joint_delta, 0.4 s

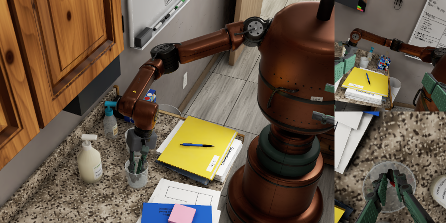R joints 52 65 -35 69 -113 83 -39, 685 -486 53, 20 -10 -97, 71 -67 21, 17. L joints 37 32 2 112 -64 79 -35, 443 63 397, -12 -99 -7, -99 11 8, 138. Torso joints 314. Camera 1582 31 1192, -71 -31 -63, -41 91 1

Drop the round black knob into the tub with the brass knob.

R496496498497497491500500
